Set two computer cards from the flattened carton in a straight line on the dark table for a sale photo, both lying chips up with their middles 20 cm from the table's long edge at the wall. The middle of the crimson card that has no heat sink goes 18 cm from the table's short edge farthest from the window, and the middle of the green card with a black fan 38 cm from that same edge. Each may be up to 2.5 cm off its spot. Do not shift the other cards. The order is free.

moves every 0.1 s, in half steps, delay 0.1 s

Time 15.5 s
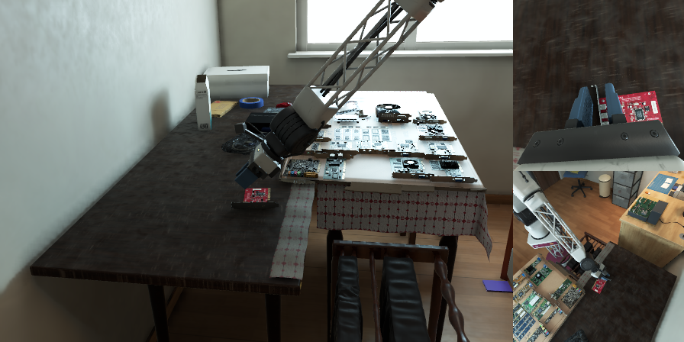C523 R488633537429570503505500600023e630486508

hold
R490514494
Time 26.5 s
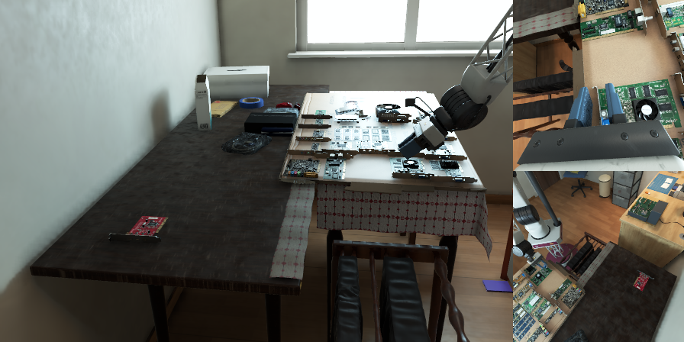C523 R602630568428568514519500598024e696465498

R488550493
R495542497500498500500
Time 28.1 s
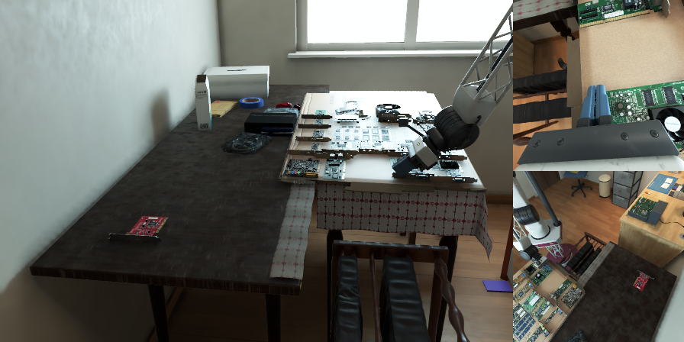C523 R599642566428568513518500598000e690473504

R498462499
R496452500
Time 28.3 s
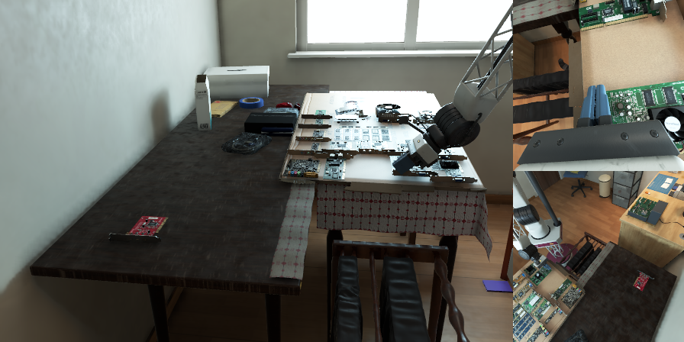C523 R599639566428568513518500598000e691472503

R491456500
R489470499
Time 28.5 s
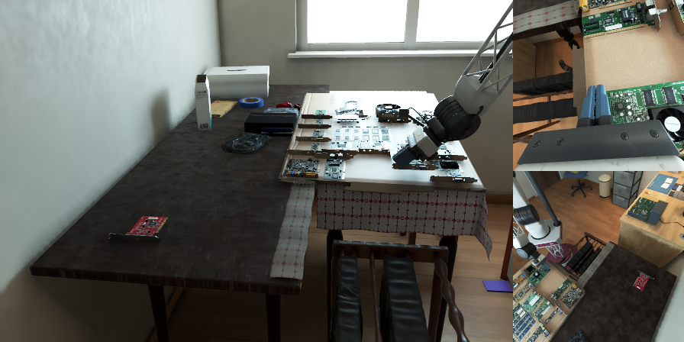C523 R598634566428568513518500598000e693469501

R493484501
hold
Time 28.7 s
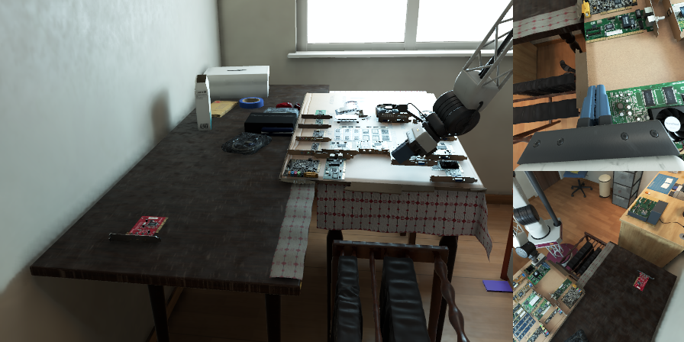C523 R597632566428568513518500598000e694467500

hold
hold
R472496496
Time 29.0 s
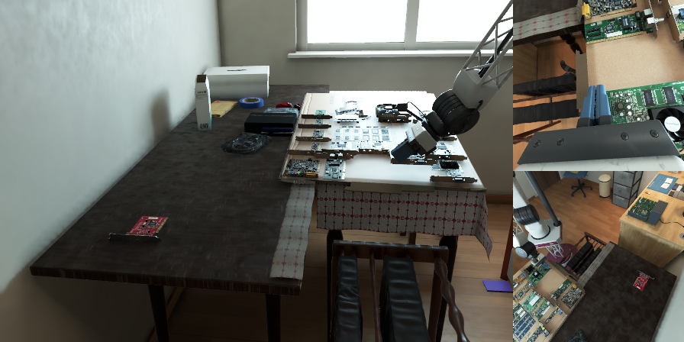C523 R597631566428568513518500598000e694466500

R442494493
R421494490501500498500
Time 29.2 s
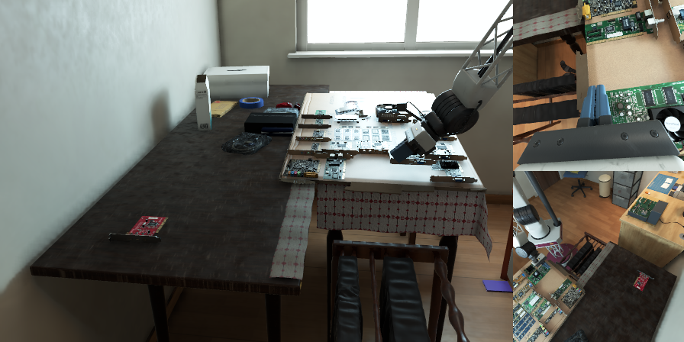C523 R595631566428568513518500598000e693467500

R408492488
R398494486
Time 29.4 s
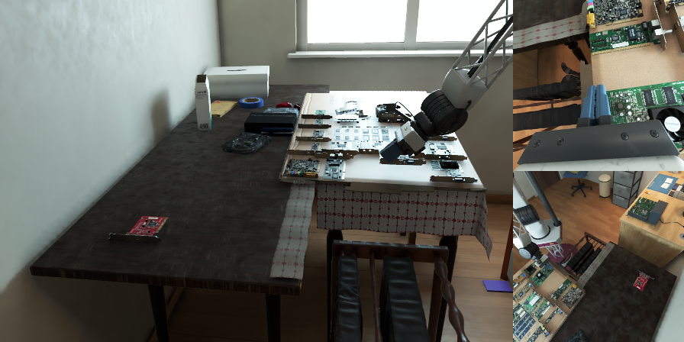C523 R589631565428568513518500598000e690468501

R392496488
R390498487
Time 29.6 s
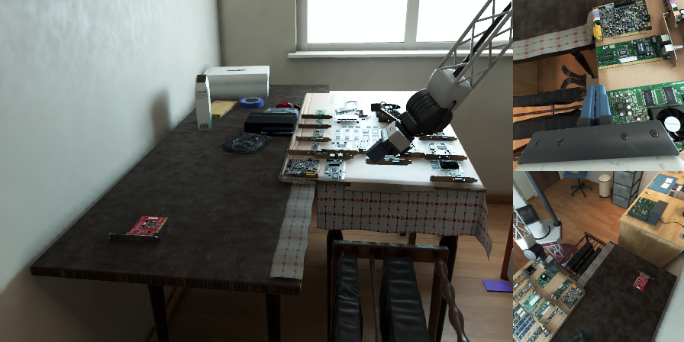C523 R576630564428568513518500598000e686469503

R389498486
R389500486
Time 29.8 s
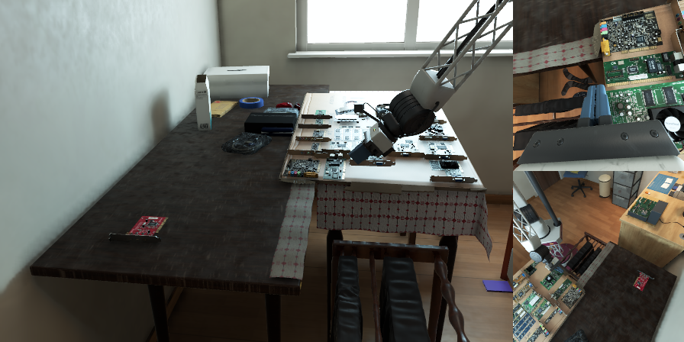C523 R567630563428568513518500598000e680471505

R389502486
R389502486
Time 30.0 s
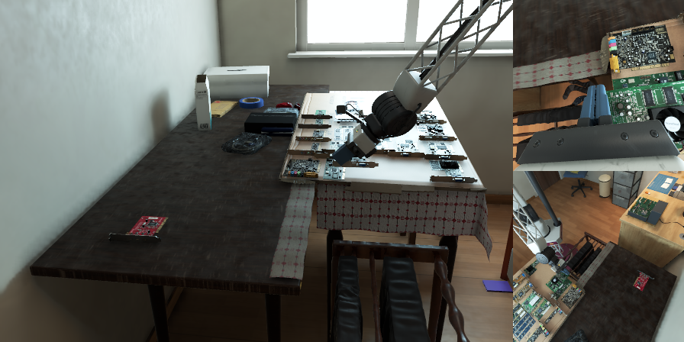C523 R552630561428568513518500598000e673474506

R389502486
R388500488e426522514
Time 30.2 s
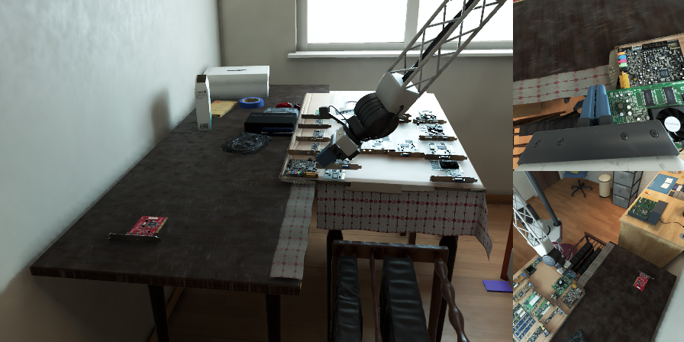C523 R540630559428568513518500598000e666476508

R388500488
R389502486
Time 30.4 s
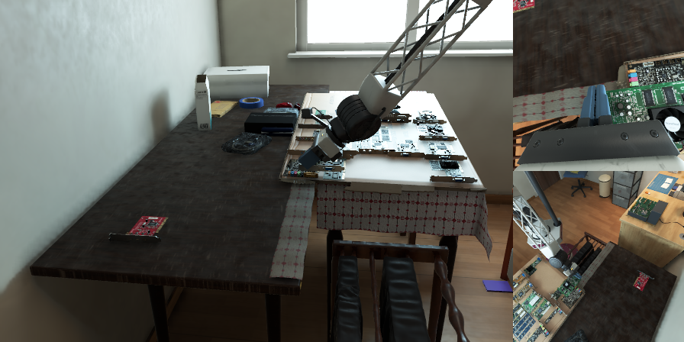C523 R528630558428568513518500598000e658479509

R389502486
R388500488
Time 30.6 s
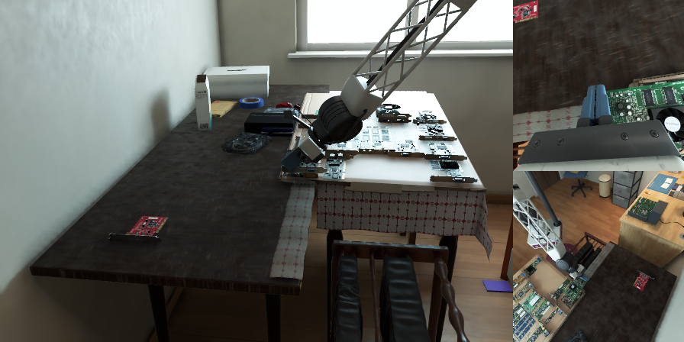C523 R516631556428568513518500598000e650481510

R388500488
R389502489
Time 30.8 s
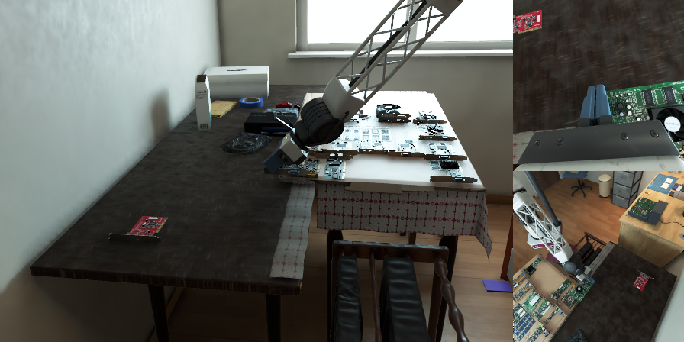C523 R507631555428568513518500598000e642484511

R389500489
R389502489
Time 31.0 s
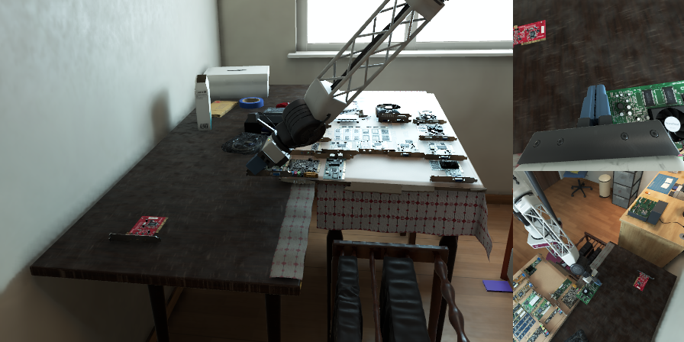C523 R492631553428568513518500598000e634487511

R389502486
R389502486e420530503
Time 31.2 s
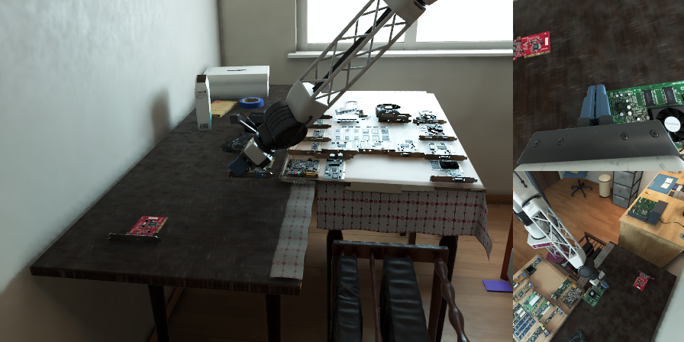C523 R480631552428568513518500598000e625490512

R392500488e423532503
R399500487e427528503
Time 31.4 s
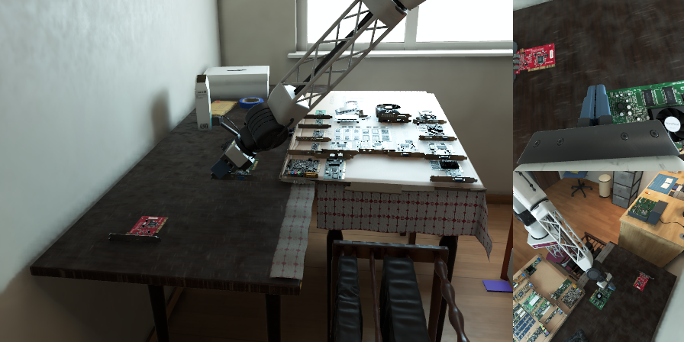C523 R468631550428568513518500598000e616493513

R409500490e432524503
R417502493e436522503
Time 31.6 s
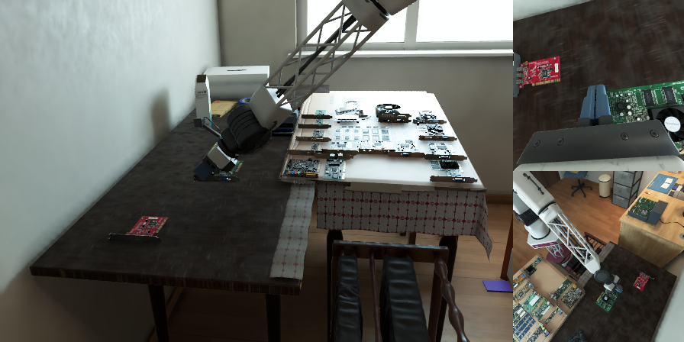C523 R457632549428568513518500598000e608495513

R423504491e439518503
R427504491500498500500e439516503
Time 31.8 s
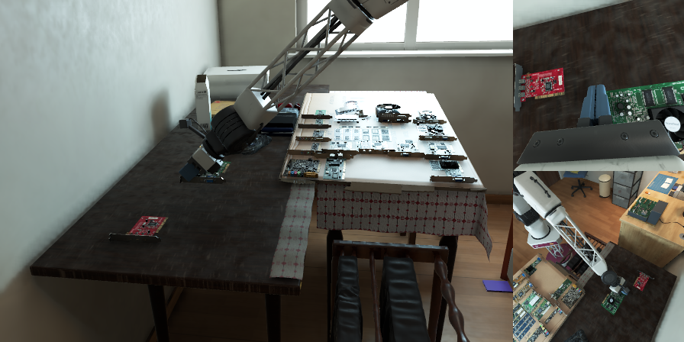C523 R448632548428568513518500598000e600498513

R431506491e442516502
R435512493e444520501
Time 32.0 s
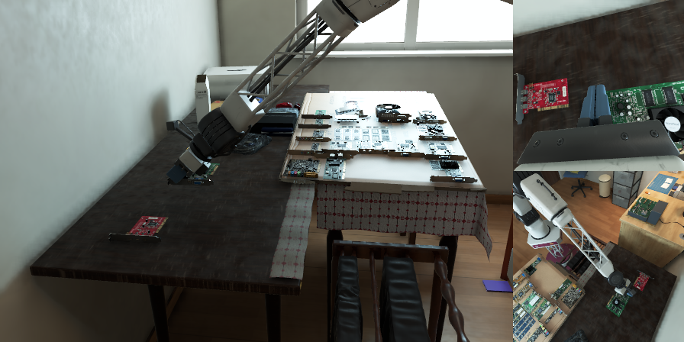C523 R441632547428568513518500598000e594499513

R438516493e444524501
R442524493e447530500
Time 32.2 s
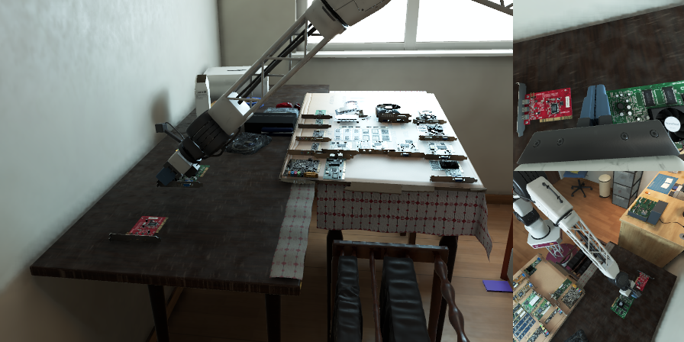C523 R433634546428568512517500599000e587501513

R449536492e454542500
R463546496e466548499
